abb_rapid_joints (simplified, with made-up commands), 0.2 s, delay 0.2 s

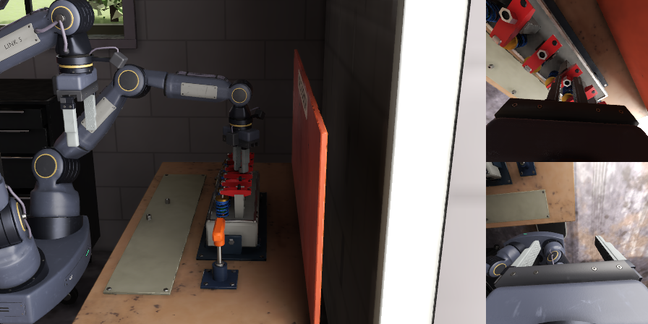R joints -114 15 -118 71 -7 114 -7, 309 -275 437, 0 0 -100, 0 -100 0, 110. L joints -8 44 -9 53 -14 85 49, 604 237 189, 0 0 -100, 72 -69 0, 22. Torso joints 588. Base. Camera 672 -1368 738, -4 95 -32, 100 4 -1
T_ROB_R: MoveAbsJ [-114.3,15.0,-118.0,71.4,-7.5,114.0,-7.5], v10, fine, tool0;
T_ROB_R: g_MoveTo 110.0;
T_ROB_L: MoveAbsJ [-8.2,43.7,-9.0,52.6,-13.9,84.7,49.0], v10, fine, tool0;
T_ROB_L: g_MoveTo 21.6;
Set_torso [587.7];
Set_base [0.0,0.0,0.0];

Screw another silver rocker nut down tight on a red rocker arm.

T_ROB_L: MoveAbsJ [-12.5,44.7,-18.8,52.2,-6.9,84.3,95.9], v200, fine, tool0;
Set_base [-0.1,0.0,0.0];
